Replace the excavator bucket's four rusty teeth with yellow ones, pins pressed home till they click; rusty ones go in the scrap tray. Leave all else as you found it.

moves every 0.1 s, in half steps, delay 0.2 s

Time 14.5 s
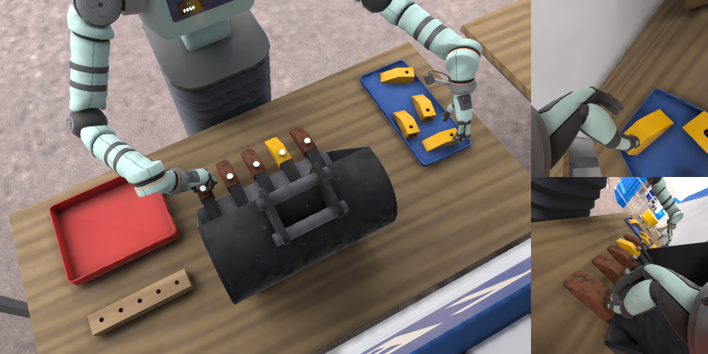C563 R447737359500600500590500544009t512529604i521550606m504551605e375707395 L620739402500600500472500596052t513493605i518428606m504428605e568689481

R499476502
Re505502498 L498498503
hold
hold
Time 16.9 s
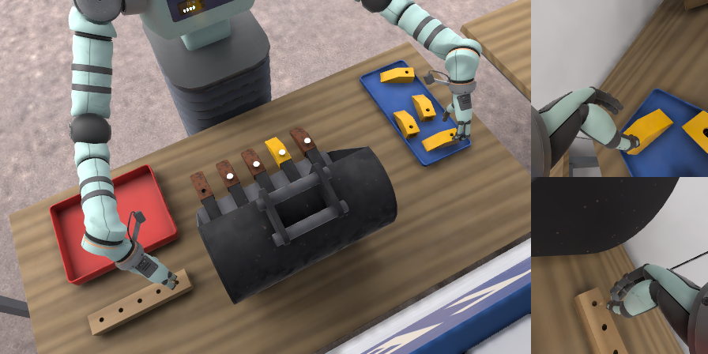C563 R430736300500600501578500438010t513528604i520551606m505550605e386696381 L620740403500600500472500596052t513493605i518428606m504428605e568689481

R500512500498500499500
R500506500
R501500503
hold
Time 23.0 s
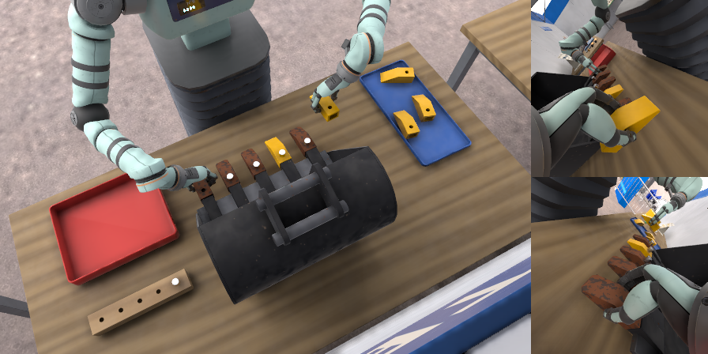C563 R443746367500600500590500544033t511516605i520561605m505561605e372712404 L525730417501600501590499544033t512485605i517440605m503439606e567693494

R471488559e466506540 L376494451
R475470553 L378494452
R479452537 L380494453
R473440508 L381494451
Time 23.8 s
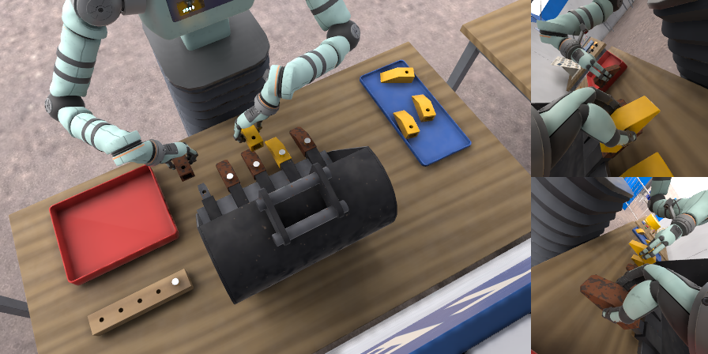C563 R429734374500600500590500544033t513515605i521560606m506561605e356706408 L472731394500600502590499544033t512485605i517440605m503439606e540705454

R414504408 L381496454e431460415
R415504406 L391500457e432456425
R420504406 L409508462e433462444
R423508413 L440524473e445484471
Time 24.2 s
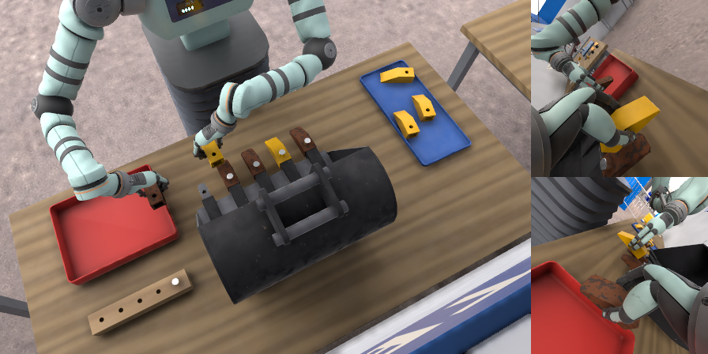C563 R410737352501600501590499544033t513515605i521560606m506561605e354700401 L446732383501600502590498544033t512485605i517440605m503439606e523698437

R428510420 L470536483e460504494
R447508443 L492538491e475512504
R469504466 L501534494e483512506
R486498485 L504524497e489504503
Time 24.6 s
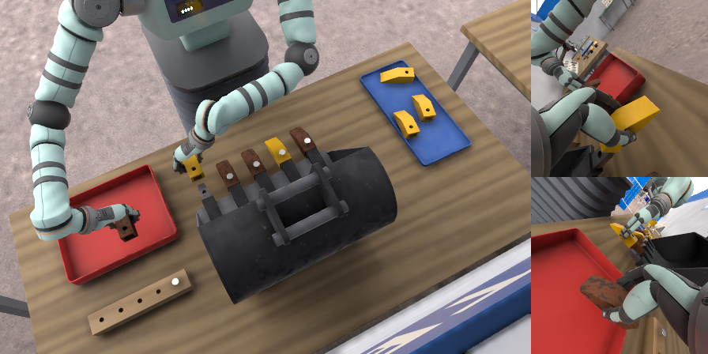C563 R394741335501600501590498544033t513515605i521560606m506560605e359695392 L437741378500600501590499544033t512485605i517440605m503439606e515698434

L503510499e497496498
L502498501e498494495
hold
hold
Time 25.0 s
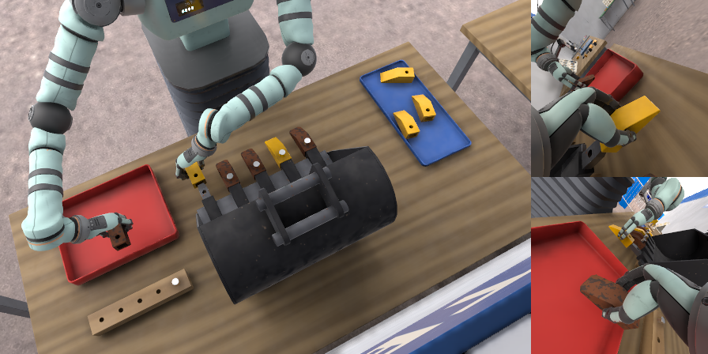C563 R392741332500600500590500544033t513515605i521560606m506560605e360694390 L437745377500600501590500544033t512485605i517440605m503439606e514698434

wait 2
Lt502478494i500513497
L503494506
L505494507
L504494505
hold
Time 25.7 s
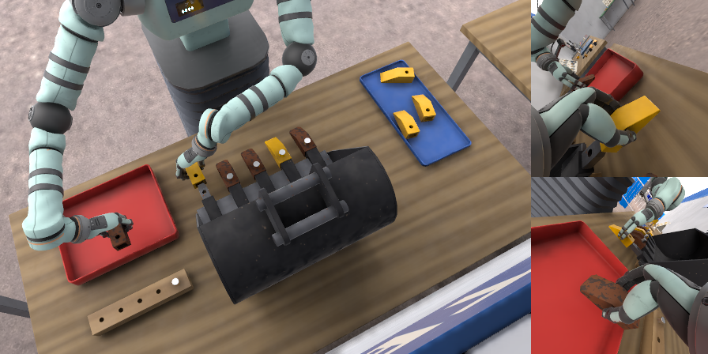C563 R392741332500600500590500544033t513515605i521560606m506560605e360694390 L438745377500600501590500544033t513484605i518439605m503439606e514698434

hold
R501496503
R501518503 L502492501498502499500
R502540505 L503492499497502498500
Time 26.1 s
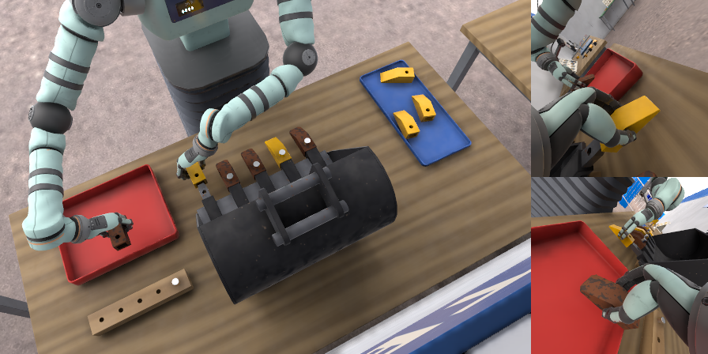C563 R392742332500600500590500544033t513515605i521560606m506560605e360694390 L438745377500600501590500544033t513484605i518439605m503439606e514698434

R502546505 L506492494
R503542504 L510492487
R503526504 L513492477
R503514504t501517496i498491497m500493497 L516492472e495480484
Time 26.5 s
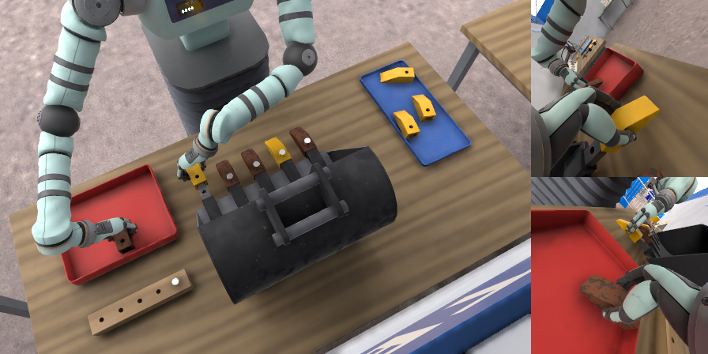C563 R392753332500600501590500544033t513515605i521560606m506560605e365697390 L439745375501600500590499543033t513484605i518439605m503439606e514697433

Rt500506499i499497499m500497499 L516492472e498472478
Rt500499500i500501500m500501500 L517494473e497470477
Rt500499500i501501500m500501500 L515494477e496474482
R500490504t500499500i500502500m500502500 L511492481e494480485
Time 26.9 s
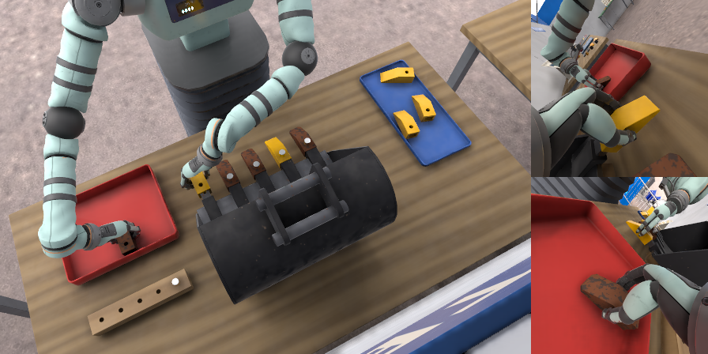C563 R392755332500600500590500544035t513514605i520561606m506561605e366698390 L442745368501600500590499543033t513484605i518439605m503439606e514692429

R500472504t500498500i500502500m500502500 L507492488e495484488
R501450503t500495500i500506500m500505500 L506494494e498488492
R501432503t500494500i500508500m500507500 Le498492495
R501424503t500497500
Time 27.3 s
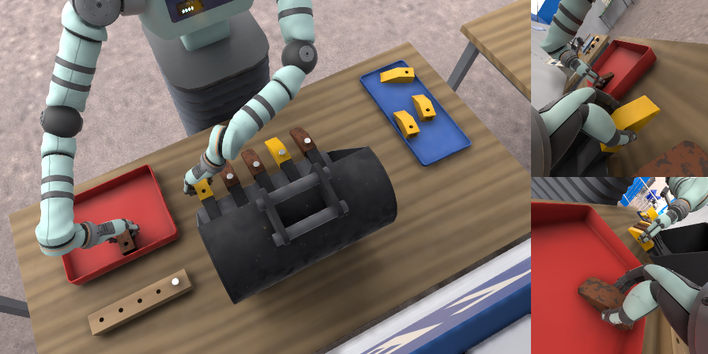C563 R392750332500600500590500544041t513511605i521564606m506564606e363697390 L444745365501600500590499543033t514484605i518439605m504439606e513689427

R501436503i499503500
R501456503t500501500
R502476501i500499500
hold
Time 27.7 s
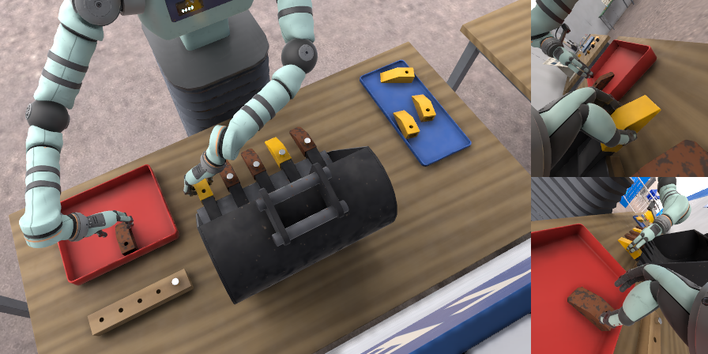C563 R392737332499600500590501544050t513508605i520570606m506570605e358692390 L444745365501600500590500543033t514484605i518439605m504439606e513689427

R501496503
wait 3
R503496504
R504494505
hold
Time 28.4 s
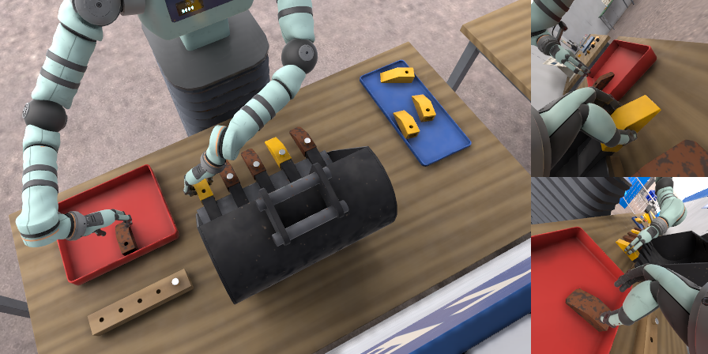C563 R392736332500600500590500544049t513509605i520570606m506570605e358692390 L444745365501600500590500543033t514484605i518439605m504439606e513689427

hold
Lt499479495i499514497m500509497
hold
L501494503
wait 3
R501496503 L501494503
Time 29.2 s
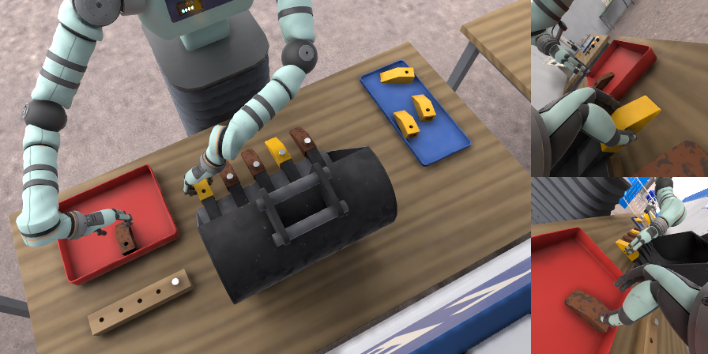C563 R393736333500600500590500544049t513509605i520570606m506570605e358692390 L444745365501600500590500543033t513485605i518440606m503439606e513689427

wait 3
L501496503t499484497i499509498m501506498
Lt500495499i500503499m500502499
Lt500501500i500499500m500499500
Lt500501500i500499500m500498500
Lt500501500i500498500m500498500
Lt500502500i500498500m500497500
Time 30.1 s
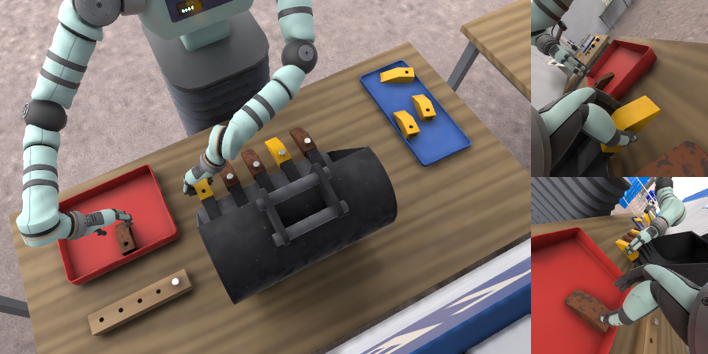C563 R393736332500600500590500544049t513509605i520570606m506570605e358692390 L444745365501600499590500543037t513487605i518438606m504438606e513689427

Lt500505500i500493500m500494500
Lt499508500i500491500m500492500
Lt499505500
hold
L503496504t500500499
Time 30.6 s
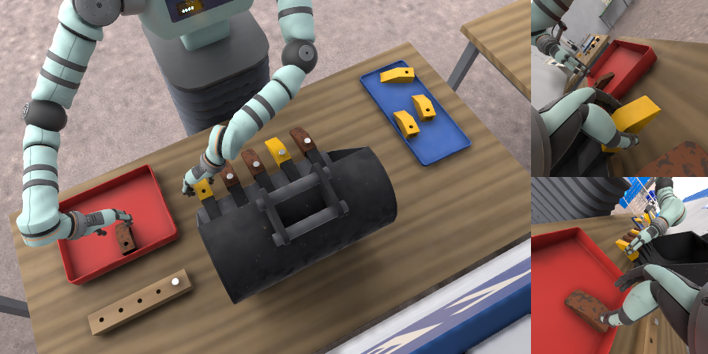C563 R393736332500600500590500544049t513509605i520570606m506570605e358692390 L444745365501600499590499543050t513493605i518430606m504431606e513689427

R504496505 L503490502t500499500
R512494507t500502500i500498500m500496500 L503480502
R531490518t500504500i500496500m500495500 L501460507
R556484531m500495500 L503444515
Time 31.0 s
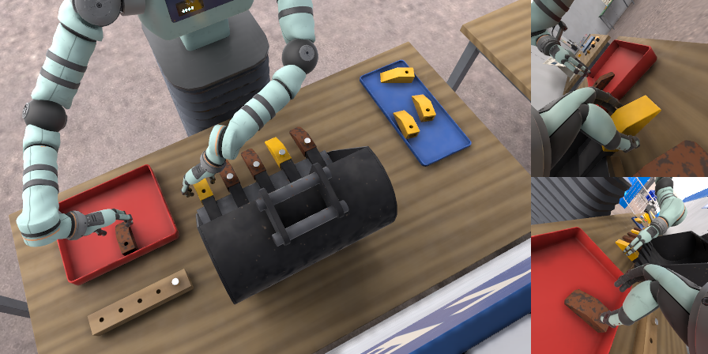C563 R393736333500600500590500544049t513509605i520569606m506570605e358692390 L444744365501600499590499543053t513493605i518428606m504429606e514688427

R583476544t500504500i500494500m500495500 L518440529
R601474552t500504500 L544448541
R610476557t500504500e525526505 L573468555
R614480558t500504499i500497499m500497499 L597486564
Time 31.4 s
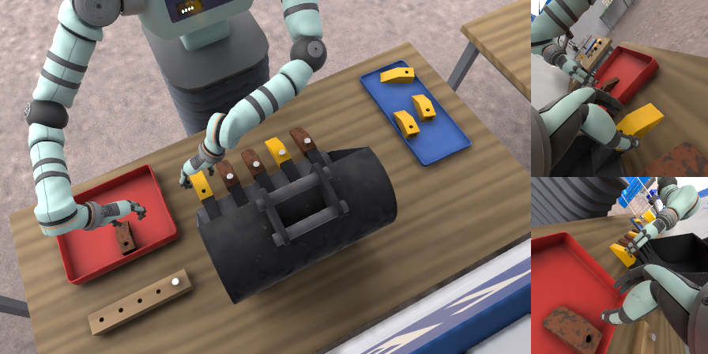C563 R407732340499600500590501544038t513513605i520564606m506563606e358695392 L447733369501600499590500543052t513493605i518428606m504429606e525685427

R616488559i500499500m500499500 L608494570502502501500
R616494559t500501500 L611496572
R615494556i500501500e563530494 L611498572
R614496555e569530495 L611500572
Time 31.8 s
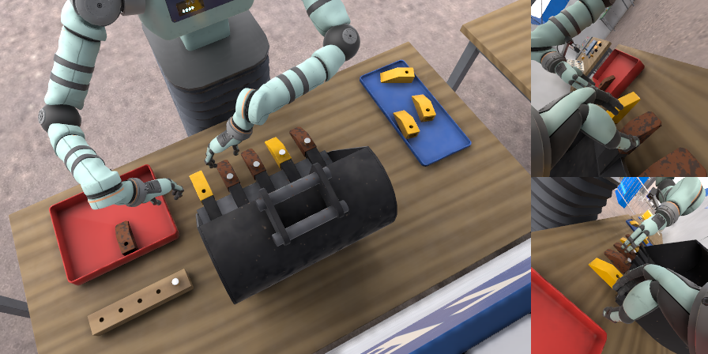C563 R433730352499600500590501544031t513517604i520561606m506561605e367700391 L468730383500600498590500543052t513493605i518428606m504429606e548686441

R608498554e569526495 L611498572
R597502548e566522501 L611498572
R572512536 L611498572
R542520524 L611498572e556456605
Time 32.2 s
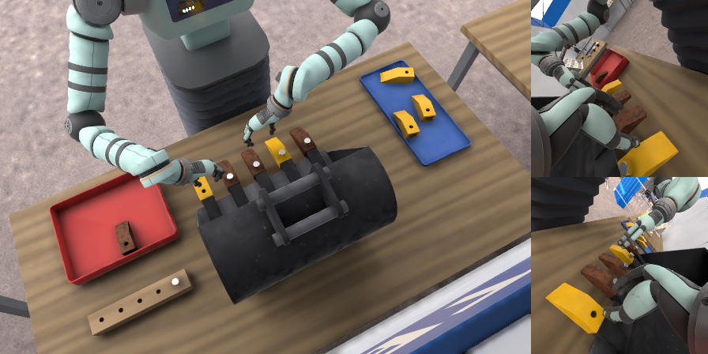C563 R457730364499600500590501544032t513517605i520562606m506561605e382706391 L492730398500600498590501543052t513493605i518428606m504429606e566682462

R516518512 L609498571e547450604
R503512504 L609498571e536446603
R497506501 L610500569
L610500569501498498500
